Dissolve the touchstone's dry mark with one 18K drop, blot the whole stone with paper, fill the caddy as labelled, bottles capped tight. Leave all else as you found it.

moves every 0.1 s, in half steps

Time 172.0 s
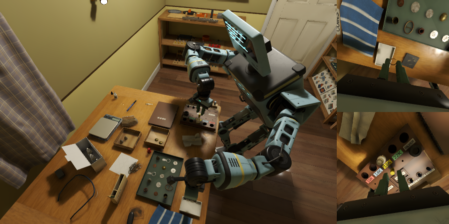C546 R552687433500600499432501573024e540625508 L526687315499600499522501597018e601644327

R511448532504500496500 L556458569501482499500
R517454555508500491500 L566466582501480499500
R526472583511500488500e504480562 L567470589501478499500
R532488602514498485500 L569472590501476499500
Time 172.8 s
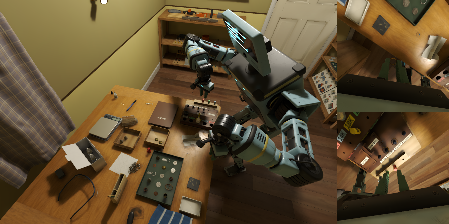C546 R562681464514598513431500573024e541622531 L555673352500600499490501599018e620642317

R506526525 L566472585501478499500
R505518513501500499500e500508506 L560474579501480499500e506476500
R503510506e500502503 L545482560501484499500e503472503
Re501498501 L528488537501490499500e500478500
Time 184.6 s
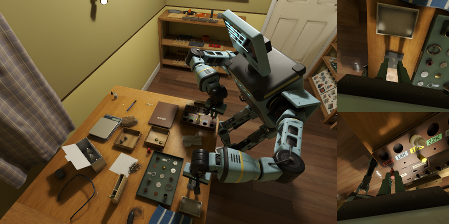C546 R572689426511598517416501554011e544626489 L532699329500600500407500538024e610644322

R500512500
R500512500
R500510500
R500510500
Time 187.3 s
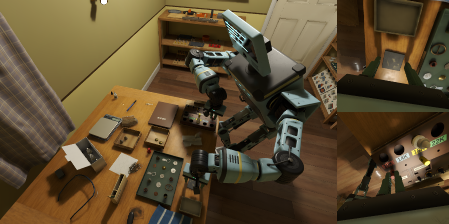C546 R572692426511598517415500553011e543628489 L532703331500600500407500538066e610645321

L500510500
L500508500
L500508500
L500506500
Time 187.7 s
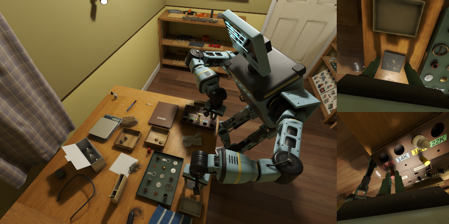C546 R572692426511598517415500553011e543628489 L532705331500600500407500538066e610646322

L500506500
L500506500
L500506500
L500500500
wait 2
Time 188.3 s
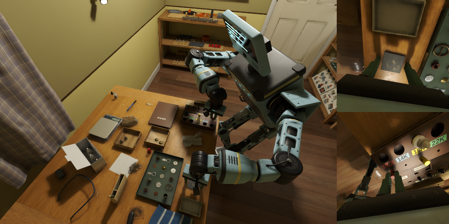C546 R572692426511598517415500553011e543628489 L532705331500600500407500538066e610646322

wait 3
L500500500500500500483
hold
L501500499
hold
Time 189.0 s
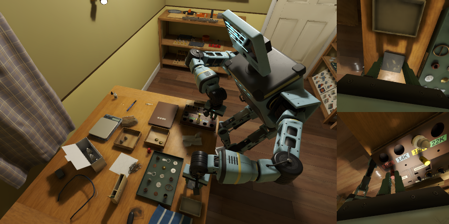C546 R572692426511598517415500553011e543628489 L532705331500600500407500538054e610646321

hold
hold
R500500500500500500513 L500494500
L501486501
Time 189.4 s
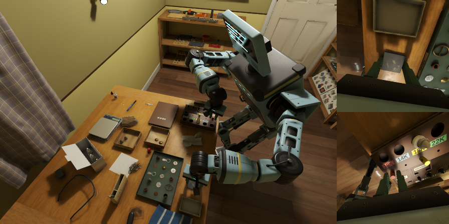C546 R572692426511598517415500553024e543628489 L533704330500600500407500538053e610646321

L503468506500502500500
R500498500 L509452511500506500500
R500488500 L516438515500508500500
R500476503 L520432522500512500500
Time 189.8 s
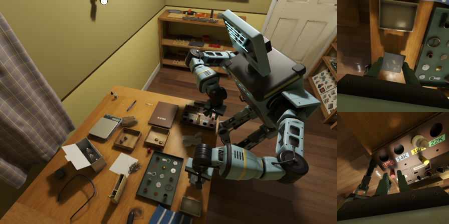C546 R572691426511598517415500553024e543627489 L534695332500600500409500541053e612643321

R500464511501500499500 L532432536500522500500
R501460525504500498500 L547440550501534499500e528474488
R502466557507500496500 L558446564501546499500e532478486
R502478588511500494500e486486567 L568452573501554499500e532482489
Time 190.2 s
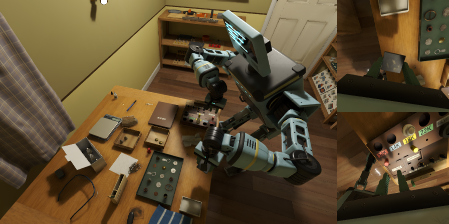C546 R572683435513597520415501553024e543624494 L546681344500600500425500566053e617638318

R502488615514500491500e485488585 L573454580500560500500
R502496620514498491500 L573454580500560500500
R503506610513498493500 L571458579500558497500
R502510590511500494500 L564460572500554497500
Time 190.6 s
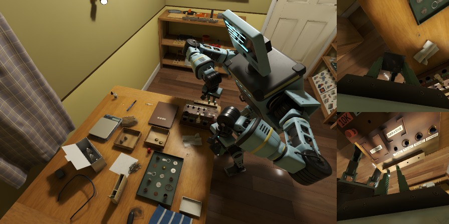C546 R573683458518594529415500553024e540623513 L562671361499600499459500591053e623635316

R500512558510500495500 L550470552501540499500
R499512530 L533482534501526499500
R502508510 L516492518501514499500
hold
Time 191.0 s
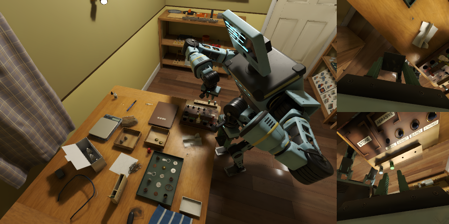C546 R573685464519593532415500553024e539625519 L568668367500600500475500597053e623633316

hold
L500500500
hold
R499506501
R499514501
R499524501
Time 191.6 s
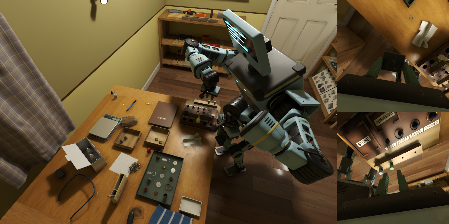C546 R573686465519593532415500553024e539626519 L568668367500600500475500597053e623633316

R500528500
R501528501
R501526501
R500520500
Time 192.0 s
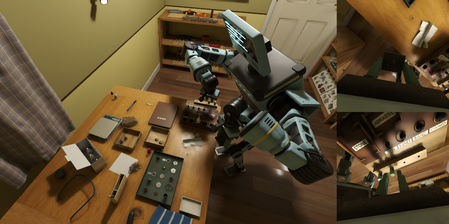C546 R573692465520593532415500553024e538629519 L568668367500600500475500597053e623633316

R500514500e500502497
R500506500
hold
hold
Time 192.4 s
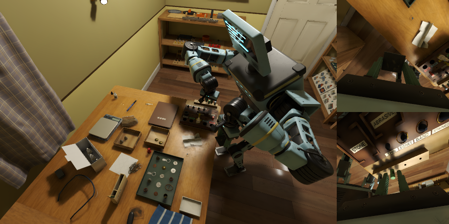C546 R573694465519593532415500553024e538630518 L568668367500600500475500597053e623633316

R500500500500500500485
hold
hold
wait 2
R501498499500500500497
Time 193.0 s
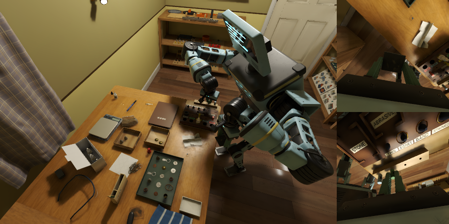C546 R573694465519593532415500553011e538630518 L568668367500600500475500597053e623633316

L500500506500502500500
R500498500 L502504516500504500500
R499492501 L503510541500510500500
R500480500 L505516571500516500500e459488519
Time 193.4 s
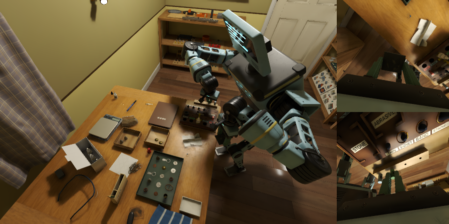C546 R573693465519593532415500553011e538629518 L568669372500600500479500598053e621633317

R499468501 L507520595500522500500
R497458503500502500500 L507522606500526500500
R493450513500508500500 L509526613500526500500
R488444527500516500500 L509528616501526499500
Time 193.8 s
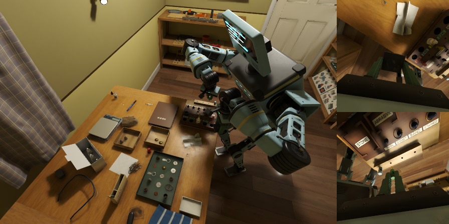C546 R572684466520593531416500555011e539625521 L570674394500600499497501600053e606631326

R476444549500528500500e518472577 L507526617501528499500e414494567
R464452570500540500500e526480607 L509526616501528501500e421492577
R454462589500548500500e536494625 L509526613501526501500e424496583
R452468597500554500500e547506633 L507526606500526500500
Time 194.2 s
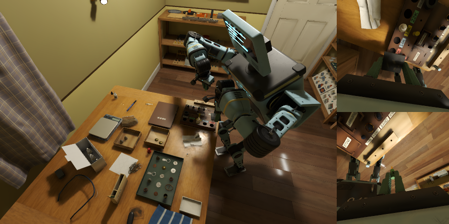C546 R565674480528593524435500576011e545621543 L572679418500600500517500599053e588630342

R450472599500554500500e556512622 L507530592500522500500
R452474592501552501500 L505534568501514501500
R460476577503544500500 L504538548503508500500
R472484553503530500500 L502542532501504499500
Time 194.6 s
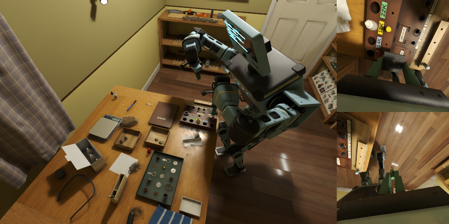C546 R556668499535593512468500595011e557624566 L574687434500600500529500596053e578633356

R482492530501518501500 L501542525500502500500
L501540523500502500500
L503546523504504498500
L503550520
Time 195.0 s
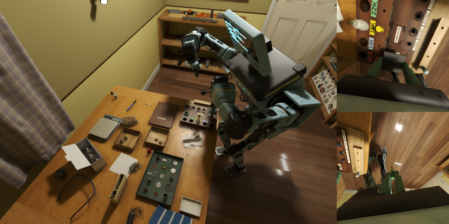C546 R554667503535593509476500597011e559625570 L574691438498600493530507595054e574634364

L502550518
hold
L501498499501500501500
R501498501
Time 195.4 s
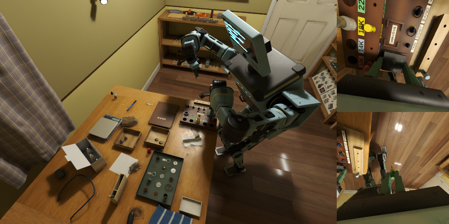C546 R553667503535593510475499597011e559625569 L574697441501600500531500595053e574639363

hold
hold
L500500500
L503502500
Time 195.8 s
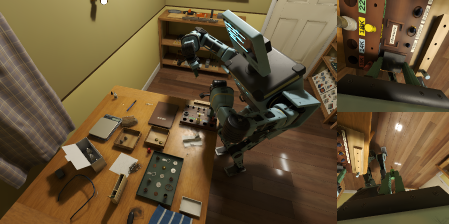C546 R553667503535593510475499597011e559625570 L574697441500600500531500595053e574639363

L506506500500498500500
L507508501
L507508501
L504506501
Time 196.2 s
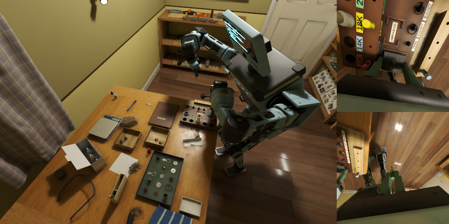C546 R553667503535593510475499597011e559625570 L576699441500600500530500595053e574640363

L500506500
L500508500
L500510500
L500508500
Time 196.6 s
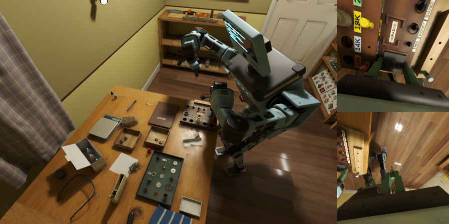C546 R553667503535593510475499597011e559625570 L575700441500600500530500595053e574641363

L500504500
L500502500
hold
hold
hold
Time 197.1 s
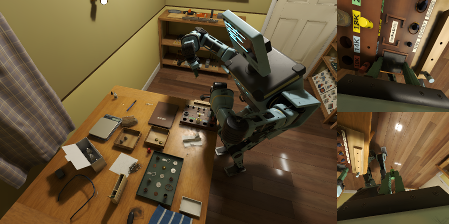C546 R553667503535593510475499597011e559625570 L575701441500600500530500595053e574641363

L500500500500500500510
L500500500500500500505
hold
hold
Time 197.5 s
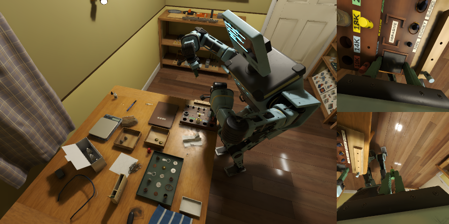C546 R553667503535593510475499597011e559625570 L575701441500600500530500595058e574641363

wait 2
L500496500
L500488500
L500476503e501476501
L502462507500502500500e500470508
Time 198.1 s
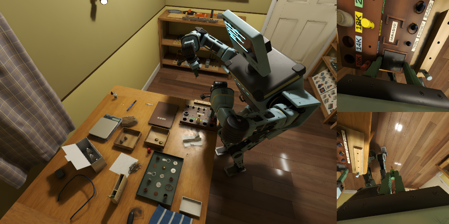C546 R553667503535593510475499597011e559625570 L575699441500600500530500595058e574639363

L503450514500506503500
L508442524502512504500
L512448539503524508500
L517464558506538514500
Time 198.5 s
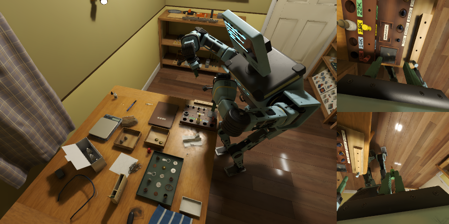C546 R553667503535593510475499597011e559625570 L577687446497600502540500592058e573632367

L519482567510548518500
L519496567512550517500
L514502552510540512500
L508502527506522508500
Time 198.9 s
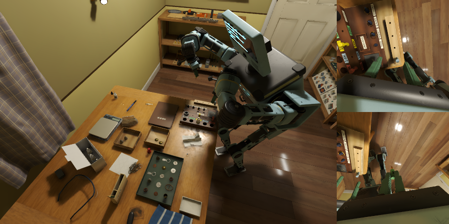C546 R553667503535593510475499597011e559625570 L581685459487598512568500573058e571632377

L503500508503508503500
hold
hold
hold
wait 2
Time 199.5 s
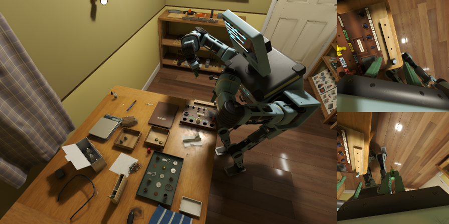C546 R553667503535593510475499597011e559625570 L581685461486598514571500571058e571632377

L500504500497496497465
L504510501493492493500
L509514503488488486500
L510518504487486482500
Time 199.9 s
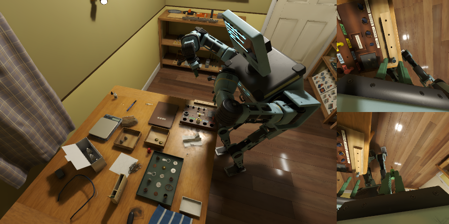C546 R553667503535593510475499597011e559625570 L582687461491599508567500575027e570632380

L509522503487486485500
L507522501488488489500
L504524501493492493500e497502511
L501524501e499504504
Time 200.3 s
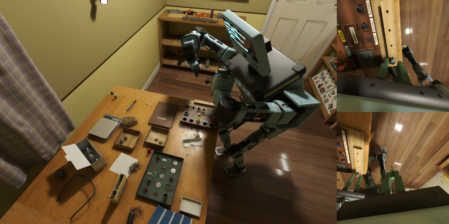C546 R553667503535593510475499597011e559625570 L584692461500600499560501580023e569634385

L500518500
L500514500
hold
hold
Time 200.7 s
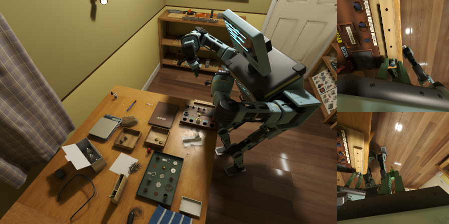C546 R553667503535593510475499597011e559625570 L584695461500600500560500580023e569635385

hold
R497502483500498500500 L500500500500500500485
R495506465500496500500
R491510434500494500500
R488514408500490500500 L501498499
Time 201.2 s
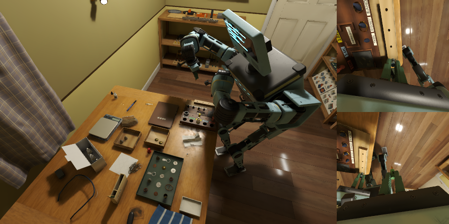C546 R552668496535593510473499596011e554624563 L584694461500600499560501580011e569635385

R484516394500488500500e448484401
R484516389499488499500e453486392 L499494499501500499497
R486516387499490499500e459494387 L500486500
R486518384499488501500e466498385 L500474500500500500500
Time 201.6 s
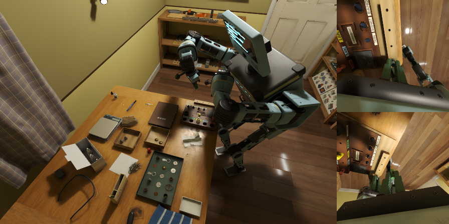C546 R549671472535593514464500593011e544621540 L584693461500600500560500580011e569635385

R486518384499488501500e476500383 L500462497
R484518389499488501500 L500454494500498500500
R486520399499490501500 L498462490500496500500
R489520415497492500500 L498480493500496500500
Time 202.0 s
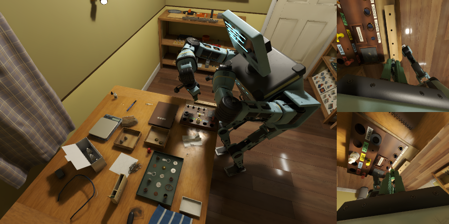C546 R546675448533593517456499590011e540623515 L583684460500600500559500581011e570631383

R492514451
R495506485500498500500
hold
hold
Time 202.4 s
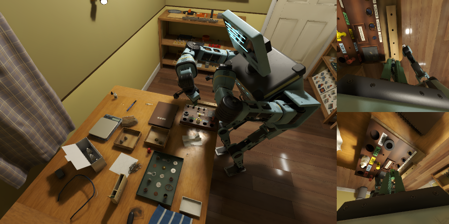C546 R545677442533593517454500589011e540625508 L583684460500600500558500582011e570630383

R498518484499500501500 L500498497
R498534473
R498526482
R498508493
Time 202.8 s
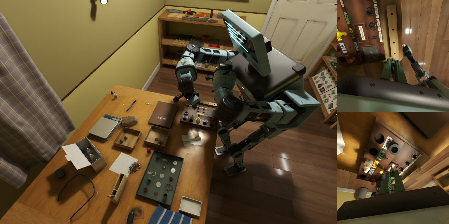C546 R544682439533593517454500589011e539628504 L583684459500600500558500582011e570630383

hold
hold
R500500500
R499504499
R498506496
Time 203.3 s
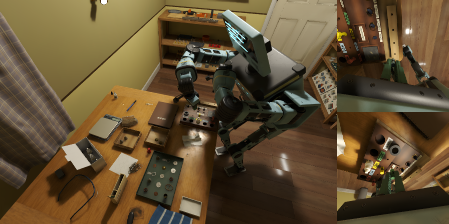C546 R544682438533593517454500589011e539628504 L583684459500600500558500582011e570630383

R498508496
R498508496
R497508494
R497508494
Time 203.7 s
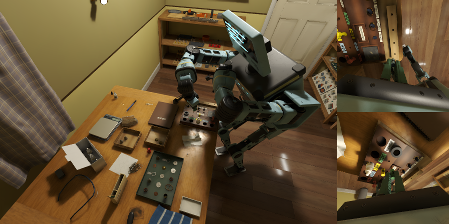C546 R544684437533593517454500589011e539629503 L583684459500600500558500582011e570630383

R497508494e501500493
R497508494e503494491
R498508496e500502494
R498508496e500506494
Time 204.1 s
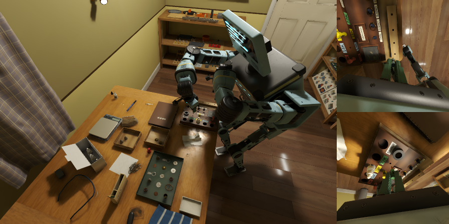C546 R543685436533593517454500589011e540629502 L583684459500600500558500582011e570630383

R498508496
R498506496
R498506496
R499506499
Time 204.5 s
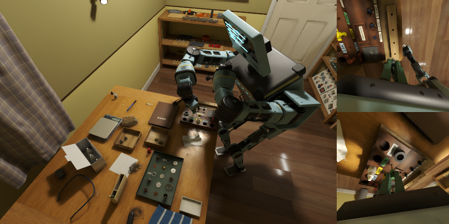C546 R543687435533593517454500589011e540630501 L584684459500600500558500582011e570630383

R500508500
R500510500
R500510500
R500510500
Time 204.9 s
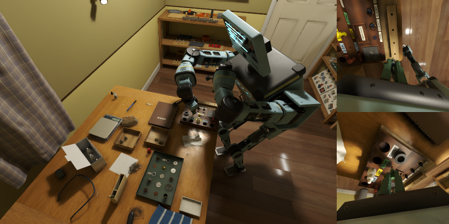C546 R543689435533593517454500589011e539631500 L583684459500600500558500582011e570630383

R500512500
R500512500
R499510501
R499510501
